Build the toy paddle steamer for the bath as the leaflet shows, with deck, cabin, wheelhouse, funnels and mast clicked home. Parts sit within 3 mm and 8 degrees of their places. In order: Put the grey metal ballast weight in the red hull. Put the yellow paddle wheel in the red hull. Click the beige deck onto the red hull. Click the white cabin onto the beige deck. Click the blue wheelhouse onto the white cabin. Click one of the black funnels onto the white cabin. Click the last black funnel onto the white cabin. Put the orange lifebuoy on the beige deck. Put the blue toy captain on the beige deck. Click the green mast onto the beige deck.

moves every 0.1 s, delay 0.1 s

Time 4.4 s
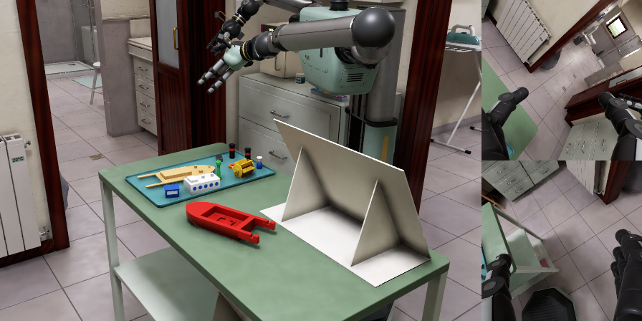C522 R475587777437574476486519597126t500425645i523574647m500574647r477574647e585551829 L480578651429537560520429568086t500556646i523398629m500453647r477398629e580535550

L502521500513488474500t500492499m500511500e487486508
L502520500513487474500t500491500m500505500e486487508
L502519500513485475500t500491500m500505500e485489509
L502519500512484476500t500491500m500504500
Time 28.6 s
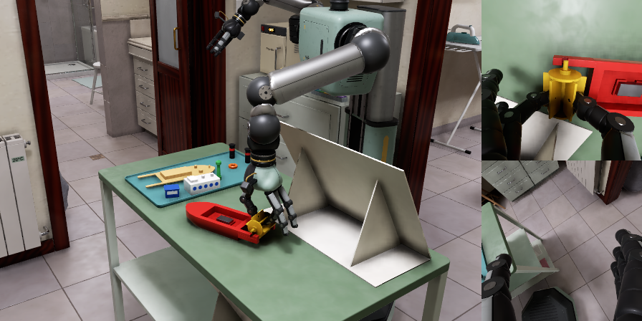C522 R475587777437574476486519597126t500425645i523574647m500574647r477574647e585551829 L515646520500600500417500556014t500517643i523421645m500486645r477421645e579550548

L500504500
L500504501
L501504501
L501504500
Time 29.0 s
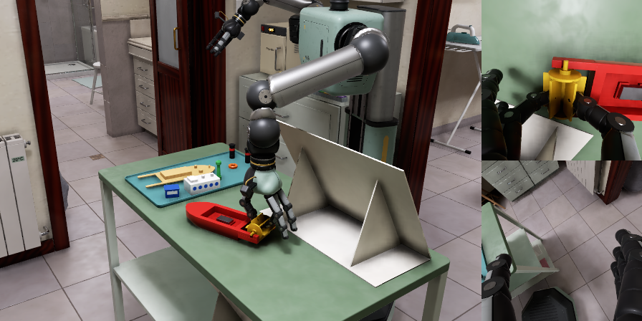C522 R475587777437574476486519597126t500425645i523574647m500574647r477574647e585551829 L515649520500600500417500556014t500517643i523421645m500486645r477421645e578551548

L501504500
L501504501
L501503501
L501499500
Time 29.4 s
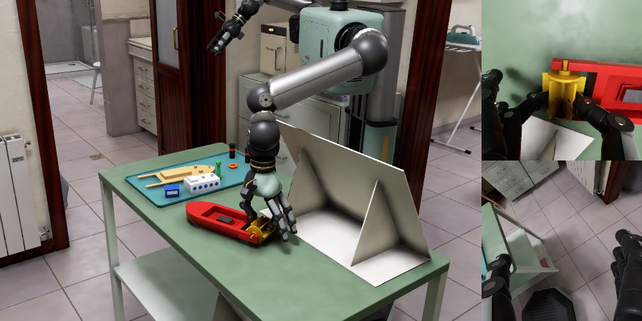C522 R475587777437574476486519597126t500425645i523574647m500574647r477574647e585551829 L515650520500600500417500556013t500516643i523421645m500486645r477421645e578551548

hold
hold
L501499501
hold
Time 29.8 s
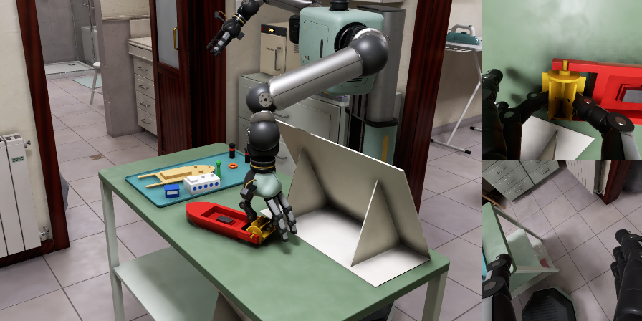C522 R475587777437574476486519597126t500425645i523574647m500574647r477574647e585551829 L515650520500600500417500556013t500516643i523421645m500486645r477421645e578551548

hold
L501498500t500489496i500501500m500519492
Lt500499500i500499500m500501500
Lt500501500i500499500m500499500
hold
Lt500501499i500501500m500501499
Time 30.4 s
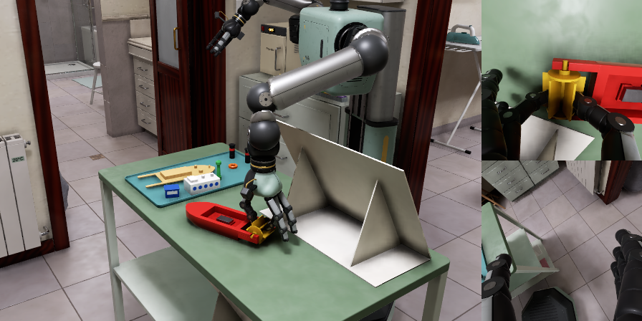C522 R475587777437574476486519597126t500425645i523574647m500574647r477574647e585551829 L515649520500600500417500556017t500518643i523420645m500483646r477421645e578551548

Lm500500499
Lt500505500i500499499m500496500r500498499
Lt500512501i500487493m500489500r500488493
Lt500518502i500486492m500485501r500486492
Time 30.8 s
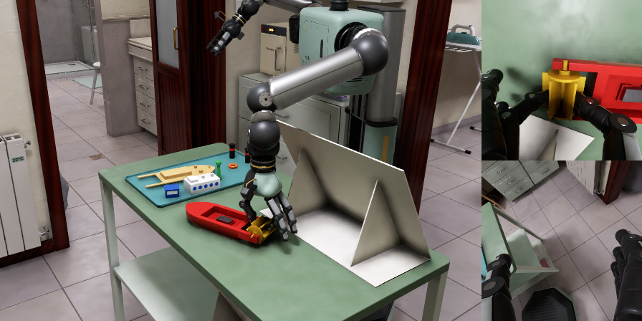C522 R475587777437574476486519597126t500425645i523574647m500574647r477574647e585551829 L515649520500600500417500556022t500521643i523420644m500481645r477421645e578551548

L501497501t500517502i500486492m500485501r500486492
L501488501t500513501i500488491m500488501r500488491
L500479501500499500500t500507501i500490492r500490492
L497472503500494500500t500503500i500495496m500496500r500495496
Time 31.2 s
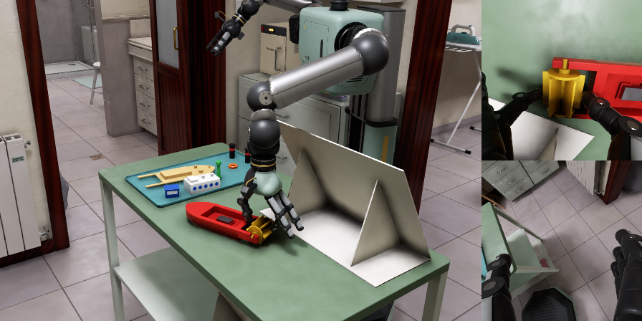C522 R475587777437574476486519597126t500425645i523574647m500574647r477574647e585551829 L515646520500600500417500556055t500538645i523403634m500465646r477403634e579549547

L491470507500489500500m500498500
L481473515500484499500i500496496r500496496
L471476522500479499500i500497497r500496497
L465482529500474500500i500497497r500497497
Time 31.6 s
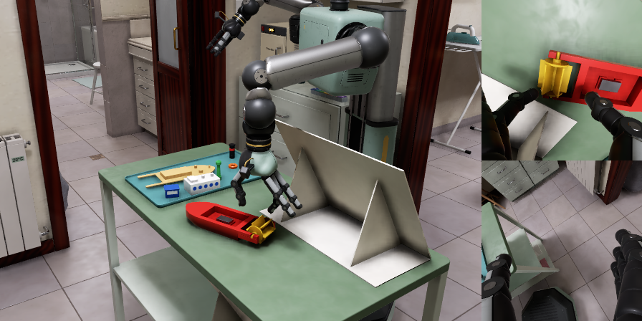C522 R476587777437574476486519597126t500425645i523574647m500574647r477574647e585551829 L509635524500600500408500538059t500539645i523400632m500463646r477400632e574545550

L463488535500470500500e470491513
L465492537500469500500e468489515
L467494538500468500500e469491516
L469497538500467501500i500496496e472494515
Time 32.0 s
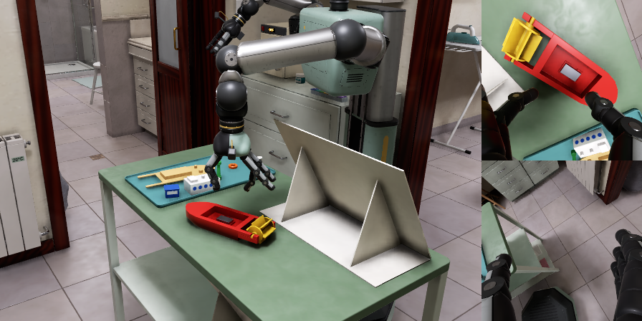C522 R475587777437574476486519597126t500425645i523574647m500574647r477574647e585551829 L493630539501600500400501495059t500539645i523400632m500463646r477398629e561541555

L471499537500467501500e473498515
L473500536500468501500e474497516
L475502537501468500500e474500517
L476503538501467500500e475500518
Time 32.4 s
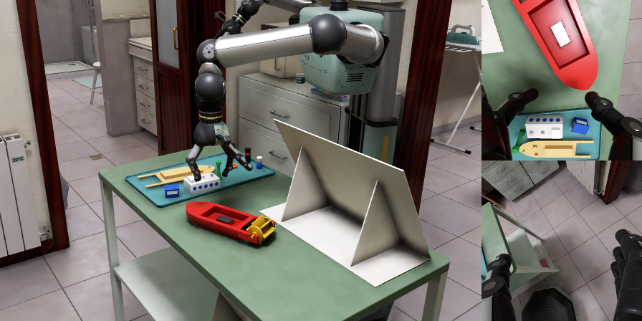C522 R475587777437574476486519597126t500425645i523574647m500574647r477574647e585551829 L481630555500600499414500449059t500539645i523400632m500463646r477397629e550540562

L477504538500467500500e476500519
L478504538500468501500e477501519
L479505539501468501500e477502520
L481505539501468500500e478505520
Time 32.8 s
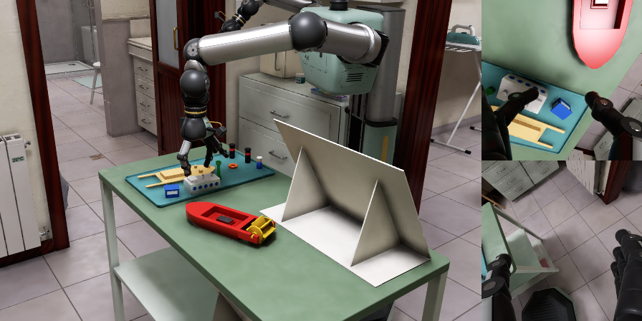C522 R475587777437574476486519597126t500425645i523574647m500574647r477574647e585551828 L470632571500600500448500415059t500539645i523400632m500463646r477397629e540540570

L481506541501467500500e478507521
L481509543501467500500e477505525
L481510544501468500500
L482511547501468500500
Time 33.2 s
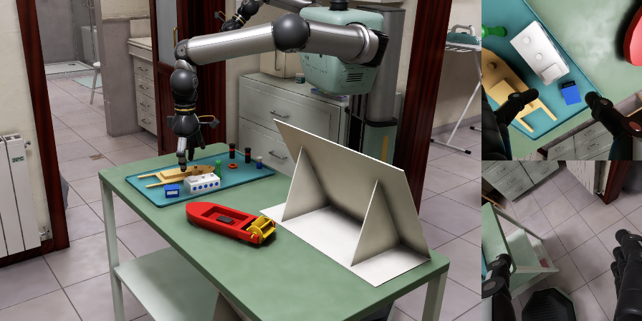C522 R475587777437574476486519597126t500425645i523574647m500574647r477574647e585551829 L461636590501600501494501400059t500539645i523400632m500463646r477397629e531543581

L484513547500470500500e479512528
L487515542500475501500e481509528
L490516537500479501500e485513523
L494517525501484500500e489515517
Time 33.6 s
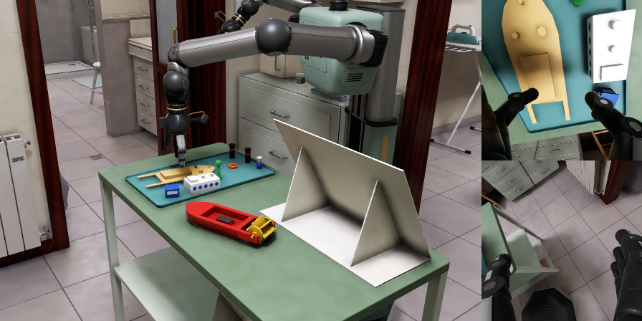C522 R475587777437574476486519597126t500425645i523574647m500574647r477574647e585551828 L455642609500600501535501406059t500539645i523400632m500463646r477397629e523549592

L497515515501490500500
L500509506500495500500
L501502502
hold
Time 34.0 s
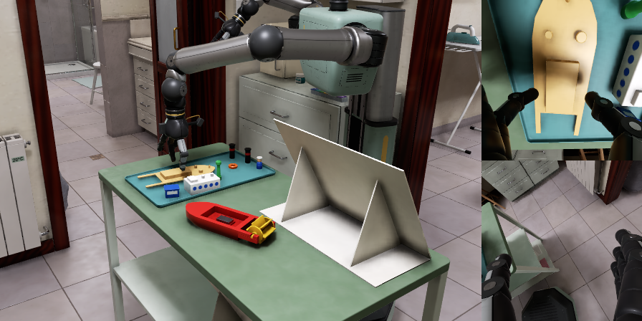C522 R475587777437574476486519597126t500425645i523574647m500574647r477574647e585551829 L453647615501600501547501412059t500539645i523400632m500463646r477397629e521552595

hold
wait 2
L501500498
hold
hold
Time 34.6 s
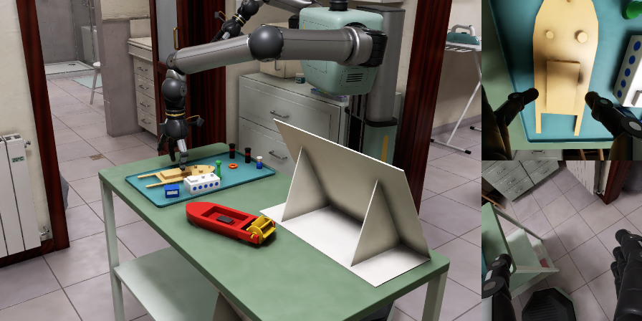C522 R475587777437574476486519597126t500425645i523574647m500574647r477574647e585551829 L453647615500600501547501412059t500539645i523400632m500463646r477397629e521552595

hold
L502500500
L502502500500500501500
L502504500
L502505499
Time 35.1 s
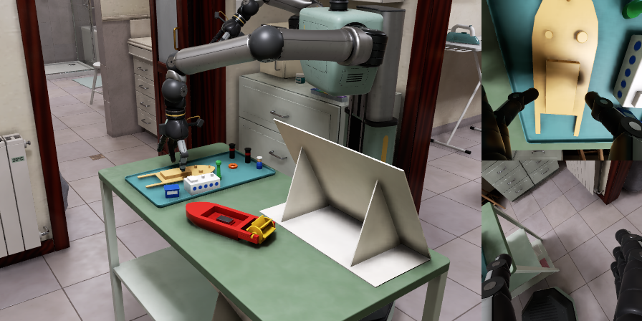C522 R475587777437574476486519597126t500425645i523574647m500574647r477574647e585551829 L453648615500600501547501412059t500539645i523400632m500463646r477397629e521552594

L502506499
L501505500
L501505500
L501505500
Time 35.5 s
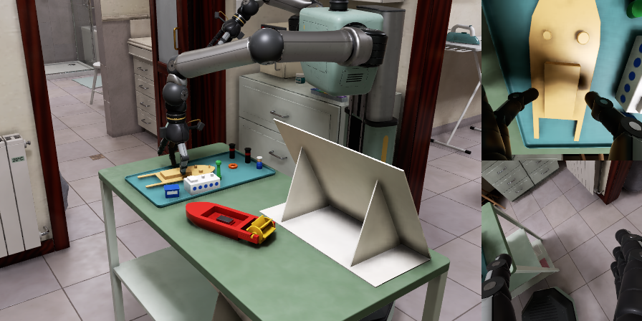C522 R475587777437574476486519597126t500425645i523574647m500574647r477574647e585551829 L453651615500600501547501412059t500539645i523400632m500463646r477397629e521554594

L502505499
L501504499
L501504499
L501504500
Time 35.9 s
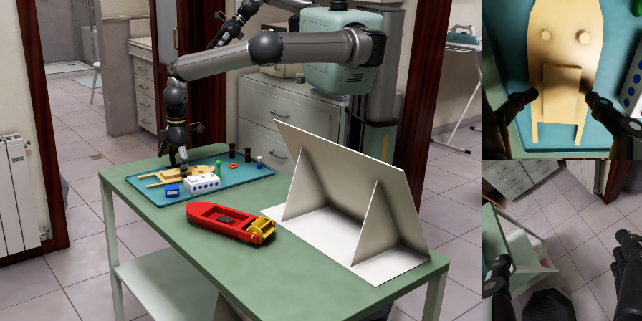C522 R475587777437574476486519597126t500425645i523574647m500574647r477574647e585551829 L453653615500600501547501412059t500539645i523400632m500463646r477397629e520556595

L502505500
L502504499
L501499499
hold
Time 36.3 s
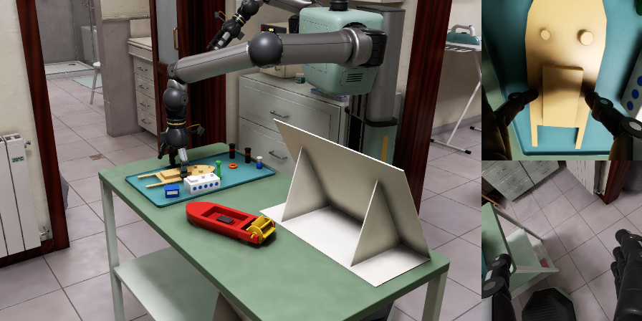C522 R475587777437574476486519597126t500425645i523574647m500574647r477574647e585551829 L453654615500600501547501412059t500539645i523400632m500462646r477397629e520556595

hold
L502499500
hold
hold
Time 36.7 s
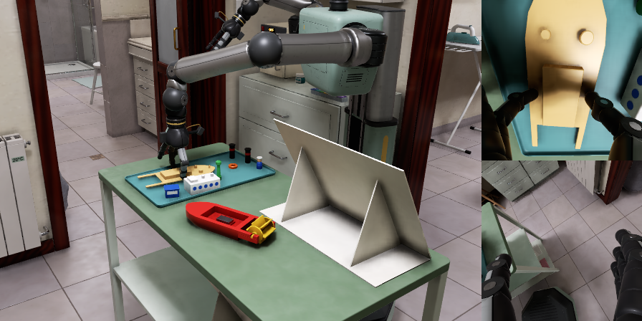C522 R475587777437574476486519597126t500425645i523574647m500574647r477574647e585551829 L453654615500600501547501412059t500539645i523400632m500462646r477397629e520556595

Lt500499500i500497497m500501500
Lt500495500m500505500
Lt500492500m500508500
Lt500489500i500497497m500511500
Lt500494499i500498498m500509498r500501501
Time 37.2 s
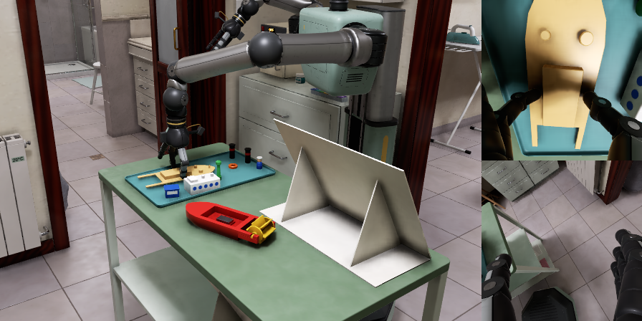C522 R475587777437574476486519597126t500425645i523574647m500574647r477574647e585551829 L453654615500600501547501412048t500534645i523401632m500468647r477397629e520556595

Lt500485496i500500499m500523493r500505504
Lt500476492i500502502m500536485r500506505
Lt500473491i500505504m500539483r500506505
L502498499t500471490i500505504m500540482r500506505
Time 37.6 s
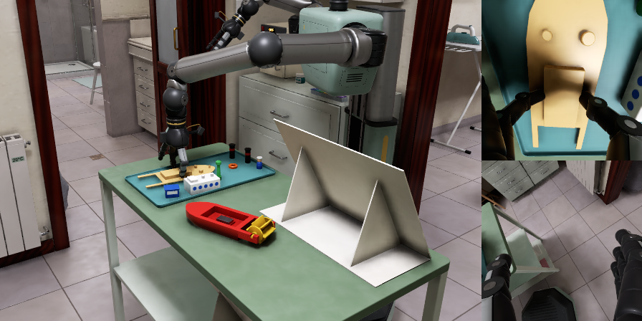C522 R475587777437574476486519597126t500425645i523574647m500574647r477574647e585551829 L453654615500600501547501412041t500531644i523404635m500472645r477402633e520556595

L502490498500497500500t500472490i500505504m500539483r500506505
L502480496500492500500t500474491i500504503m500537484r500507505
L504471491500487501500i500503502m500537485r500507504
L508465483500482500500t500475492m500536486r500507504e510478486
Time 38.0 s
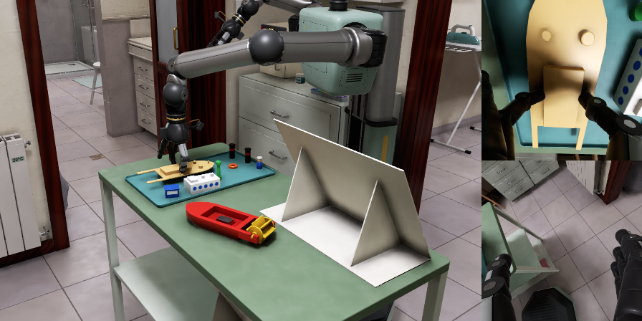C522 R475587777437574476486520597126t500425645i523574647m500574647r477574647e585551828 L454647614499600501556501417040t500530644i523410639m500472646r477410639e522553592

L513463473501477500500t500476492r500507504e515471481
L517466464501472500500i500502501m500535486r500507504e520472476
L520473459500469500500t500477493r500507504e524476474
L521480459500468500500i500502501m500534487e523485475
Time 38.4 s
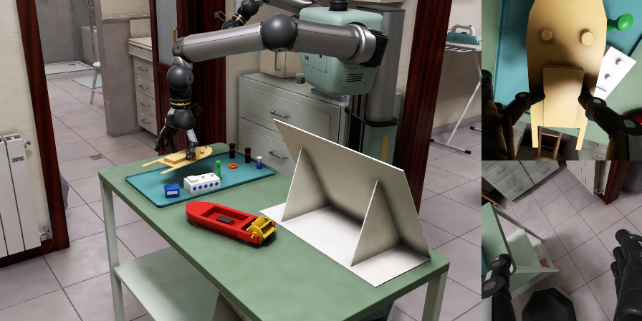C522 R475587777437574476486519597126t500425645i523574647m500574647r477574647e585551828 L460633599498600500584502446040t500530644i523412641m500472646r477418643e531541581

L521485458501467500500t500478493i500503502m500533487e523492475
L521489458501467501500i500504502e523492477
L522493458500468500500r500501500e524495478
L523496457500468500500e522501479
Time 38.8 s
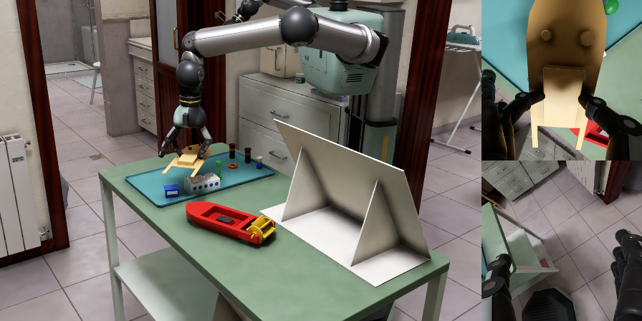C522 R475587777437574476486519597126t500425645i523574647m500574647r477574647e585551829 L468628581497600500600503492041t500530644i523416643m500472646r477421645e542537570

L524499455501468500500i500502501r500501500e522505479
L524502454501469499500i500503501m500532488r500501500e521508481
L525505453500469499500e521510482
L526508453500469499500e520509484
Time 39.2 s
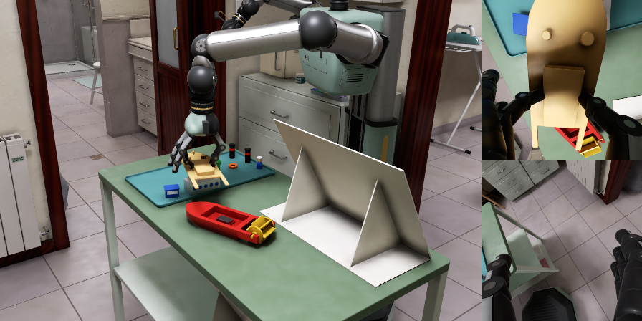C522 R475587777437574476486519597126t500425645i523574647m500574647r477574647e585551829 L478629561498600500592502539041t500530644i523419644m500472646r477422645e552540561

L526511454500470499500i500503501e519510486
L526513454499472500500e517512487
L524516459499477500500e515512489
L521517466500481500500
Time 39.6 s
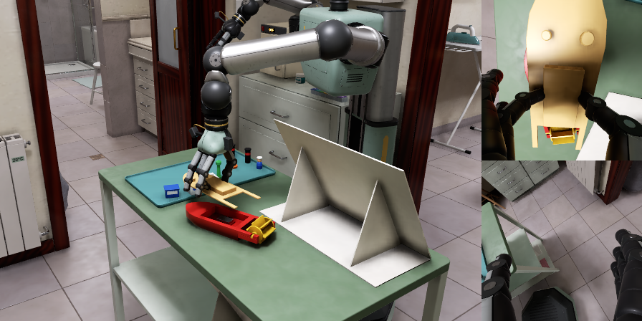C522 R475587777437574476486519597126t500425645i523574647m500574647r477574647e585551829 L489635542499600499568502573041t500530644i523422645m500472646r477423645e560545555

L515517476500485500500
L509516485500490500500
L504510493499495500500
hold
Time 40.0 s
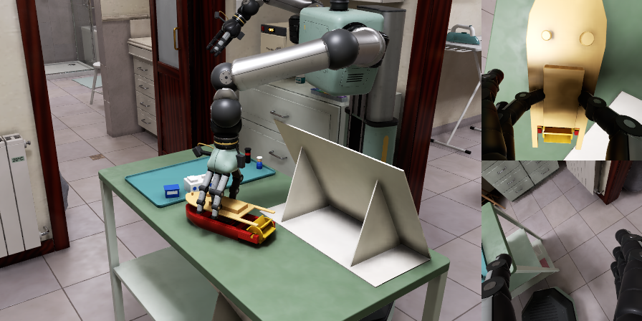C522 R475587777437574476486519597126t500425645i523574647m500574647r477574647e585551829 L493642534500600499556501583041t500530644i523422645m500472646r477423645e562549554

hold
hold
hold
hold
hold
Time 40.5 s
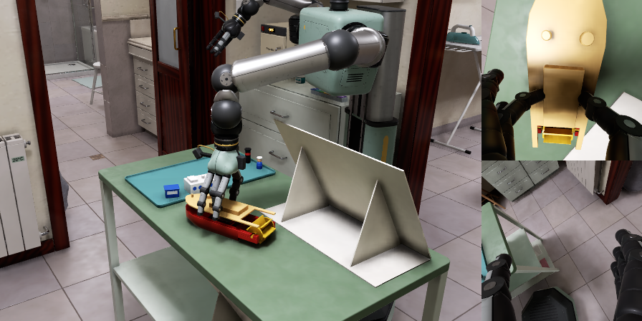C522 R475587777437574476486519597126t500425645i523574647m500574647r477574647e585551829 L493642535500600498556502583041t500530644i523422645m500472646r477423645e562549554

L501499501
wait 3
L501501501501500500500
L501503501502500500500
L501505500502500500500
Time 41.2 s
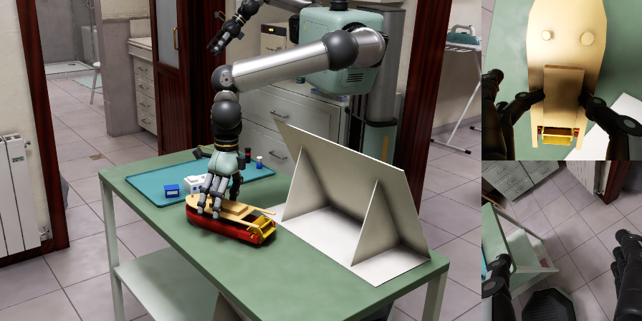C522 R475587777437574476486519597126t500425645i523574647m500574647r477574647e585551829 L493643535500600500556500583041t500530644i523422645m500472646r477423645e562550554

L500505500
L501505500
L501504501
L501504500
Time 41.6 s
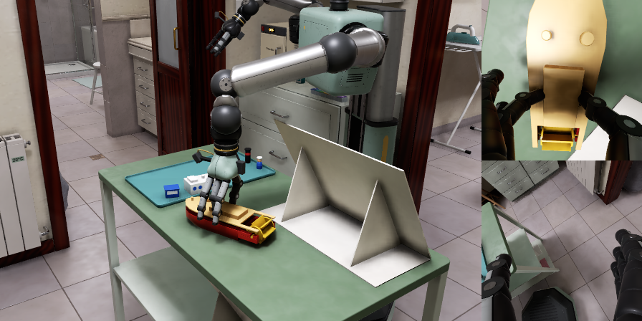C522 R475587777437574476486519597126t500425645i523574647m500574647r477574647e585551829 L493646535500600501556500583041t500530644i523422645m500472646r477423645e561551554

L501504500
L501504500
L501504501
L501504501
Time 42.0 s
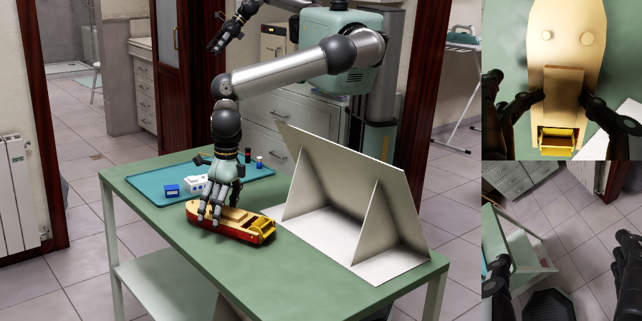C522 R475587777437574476486519597126t500425645i523574647m500574647r477574647e585551829 L493648535500600501556500583041t500530644i523422645m500472646r477423645e561552554

L501505501
L501508500
L501510500
L501510500
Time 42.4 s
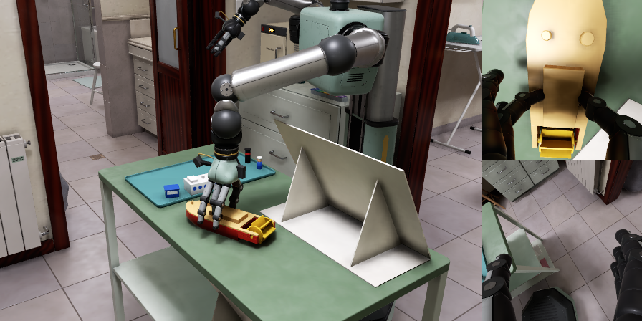C522 R476587777437574476486520597126t500425645i523574647m500574647r477574647e585551829 L493648535499600500555500583041t500530644i523422645m500472646r477423645e560553554

L500500499m500533487
hold
L501501500
hold
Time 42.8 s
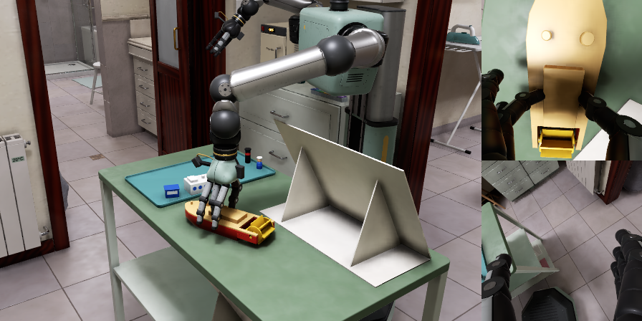C522 R475587777437574476486519597126t500425645i523574647m500574647r477574647e584551829 L492648535500600500556500583040t500530644i523422645m500472646r477423645e560552554

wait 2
L502500501t500482495m500527491
Lt500493499m500511498
Lt500501500m500500501
Lm500499500
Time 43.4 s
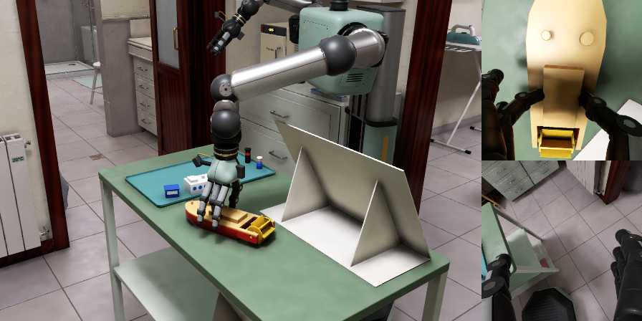C522 R475587777437574476486519597126t500425645i523574647m500574647r477574647e585551829 L493648535500600500556500583044t500531644i523422645m500470646r477423645e561552554

Lt500501500
L502499500t500501500
L502490500500501500500t500503500m500499500
L501481501500504501500t500507500i500493497m500494500r500493497
L498475508499510502500t500510500i500484491m500490500r500484491
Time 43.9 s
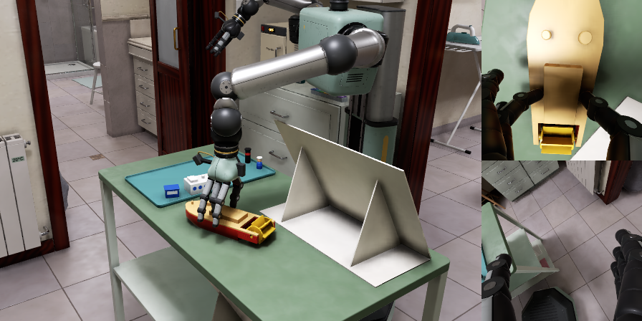C522 R475587777437574476486519597126t500425645i523574647m500574647r477574647e585551829 L493644535499600500558500582048t500534644i523421644m500468646r477421645e562551554

L496474516498517502500t500512500i500483491m500488500r500483491
L494478524497524502500t500513500i500485490m500488500r500485490
L491483530496528503500t500513500i500489492m500488500r500489492
L491488532496529503500i500493494r500493494e503488501
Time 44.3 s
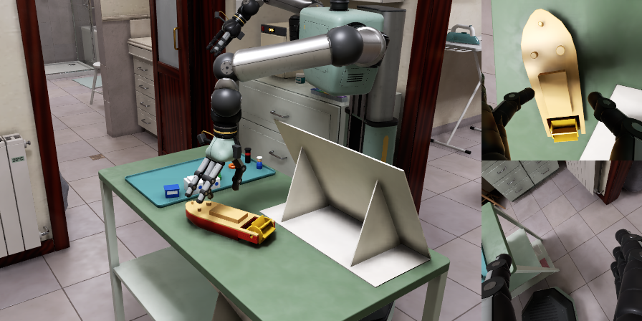C522 R475587777437574476486519597126t500425645i523574647m500574647r477574647e585551829 L490635544495600497581506558075t500547645i523402633m500454646r477403634e565546553

L491491531495530503500i500495496r500495496
L491494531494531503500
L491496531494531503500i500497497
L492497530493531502500i500498498
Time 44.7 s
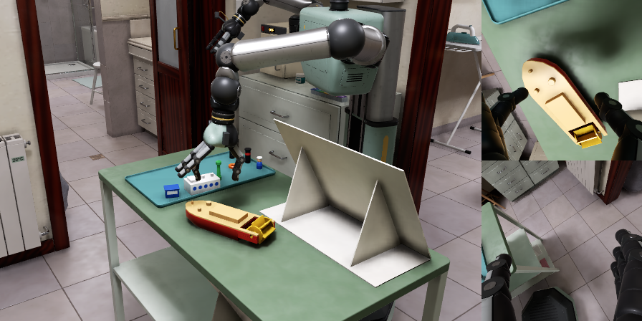C522 R475587777437574476486519597126t500425645i523574647m500574647r477574647e585551829 L486632558488599492598513515085t500552645i523398630m500449646r477398629e565542554

L492498529493530502500e493492505
L492500530492530502500i500498498
L492502530492530502500
L492503530491530501500
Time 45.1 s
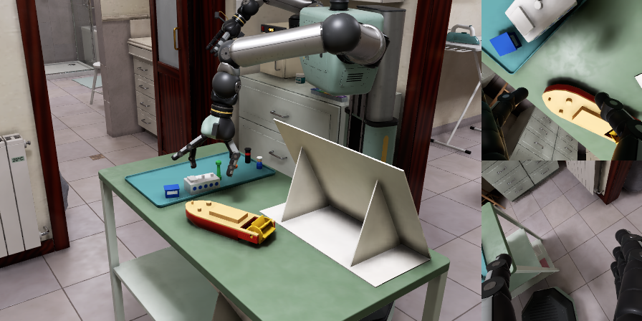C522 R475587777437574476486519597126t500425645i523574647m500574647r477574647e585551829 L482632571481597488594515468085t500552645i523399631m500449646r477398630e562539556

L492504530491530501500
L492507532490529501500e484495510
L492509532490528501500e482496512
L492512530491526501500e481500512
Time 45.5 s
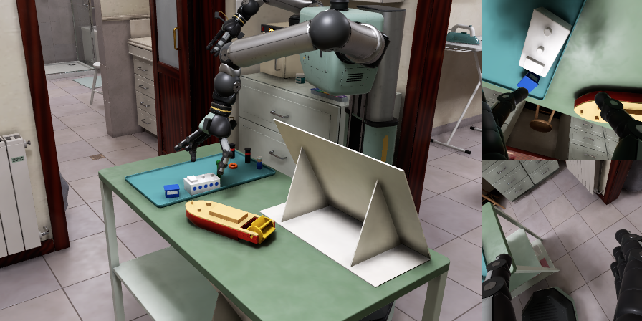C522 R475587777437574476486519597126t500425645i523574647m500574647r477574647e585551829 L478635584473595484570508429086t500552645i523399631m500449646r477398630e555538560

L494515526492523501500e482503511
L496517518493518500500
L498517511495513500500
L499510504
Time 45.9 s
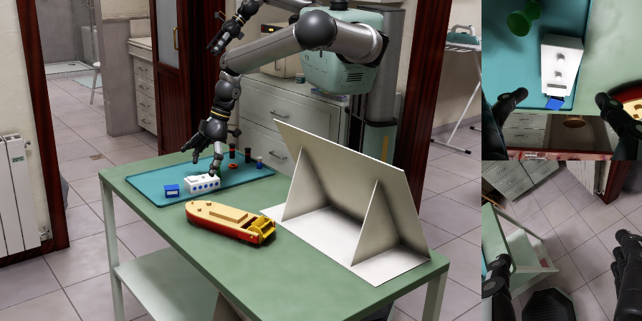C522 R475587777437574476486519597126t500425645i523574647m500574647r477574647e585551829 L475643593468593482548499412086t500552645i523399631m500449646r477398630e548540564

hold
L502499499500500501500
hold
L501499500500500500500
